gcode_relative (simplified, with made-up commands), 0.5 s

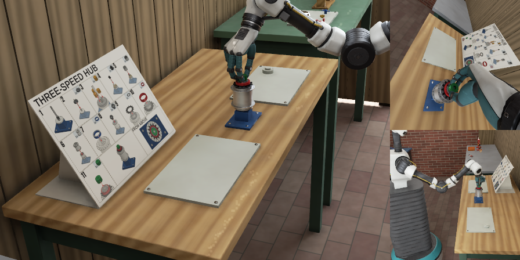R 623 -280 149, 0 0 -100, 70 71 0, 17, tips 13 32 123, 23 63 125, 5 64 124, -10 40 62, -21 40 56. Base. Camera 751 1228 735, 2 -89 -45, -100 1 -6

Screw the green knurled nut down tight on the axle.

G91 G1 X0.3 Y-0.2 Z-0.1 A-0.1 B0.3 C-55.1 S2.2
M100 (thumb) -1.5 -15.6 10.4
M100 (index) 1.4 6.7 3.9
M100 (middle) 0.4 6.5 4.2
M100 (ring) 0.1 0.5 -3.0
M100 (little) -0.6 0.1 -2.5
